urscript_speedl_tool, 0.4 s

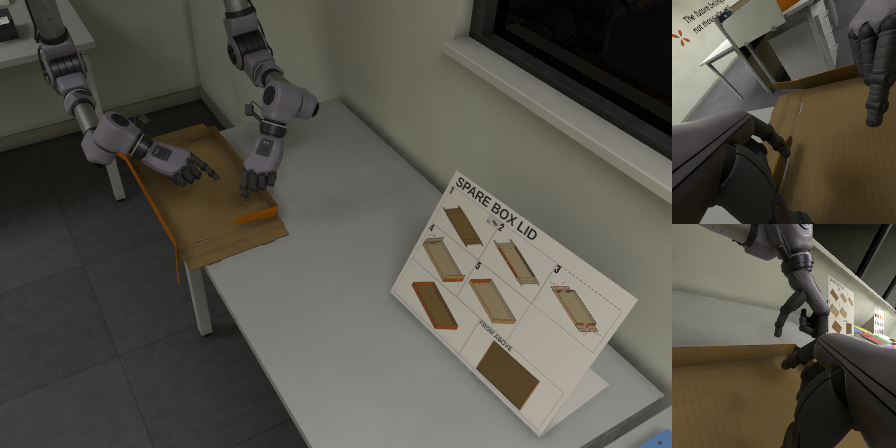R -351 984 1300, 35 92 17, 89 -28 -36, 66, tips 7 -7 122, 26 105 125, 5 44 74, -11 40 66, -27 38 60. L -189 971 1249, -4 100 4, 39 -2 92, 41, tips 15 -8 124, 24 -85 126, 5 -43 75, -11 -40 66, -27 -37 60. Camera 1786, 0 66 75, 100 0 0

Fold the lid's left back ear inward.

speedl(in_tool([-0.153, 0.002, -0.052, 0.25, -0.13, -0.11]), a=5) # right
rq_move(67) # right
set_thumb([0.023, -0.014, 0.002]) # right
set_index([0.000, 0.000, 0.000]) # right
set_middle([0.000, 0.000, 0.000]) # right
set_ring([0.000, 0.000, 0.000]) # right
set_little([0.000, 0.000, 0.000]) # right
speedl(in_tool([0.121, -0.006, 0.013, 0.27, 0.36, -0.34]), a=5) # left
rq_move(197) # left
set_thumb([0.000, -0.029, -0.002]) # left
set_index([-0.003, 0.033, -0.005]) # left
set_middle([0.000, 0.001, -0.004]) # left
set_ring([0.000, 0.000, -0.002]) # left
set_little([-0.001, -0.001, -0.002]) # left
